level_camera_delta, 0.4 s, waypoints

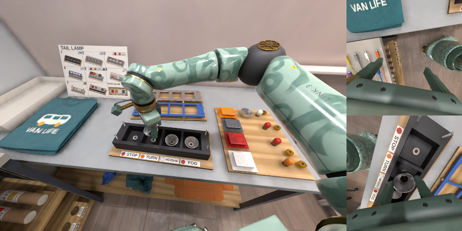R -87 364 276, 0 100 0, -53 0 85, 55. L -504 249 100, 0 100 0, 89 0 -46, 110. Base. Head -14 46. Camera 1242, 0 72 70, 100 0 0

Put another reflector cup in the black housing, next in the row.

R500525500500500500497 L500500500 B500500500
